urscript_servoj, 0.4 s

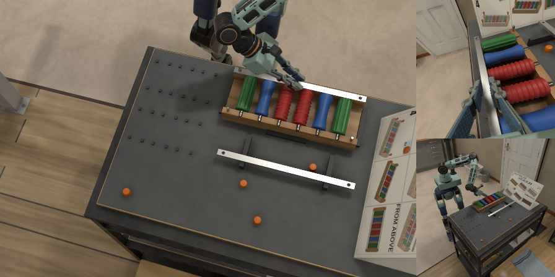R joints -69 71 -64 119 112 97 33, 399 330 93, -8 72 -69, 99 12 1, 17. Torso joints 437. Camera 1131 452 1485, -32 -19 -93, -39 92 -6
servoj([-1.2054, 1.2396, -1.1151, 2.0789, 1.9612, 1.6904, 0.5722])
rq_move(224)
set_torso([0.437])

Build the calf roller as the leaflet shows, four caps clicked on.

servoj([-1.2043, 1.2397, -1.1102, 2.0804, 1.9656, 1.6872, 0.5689])
rq_move(195)
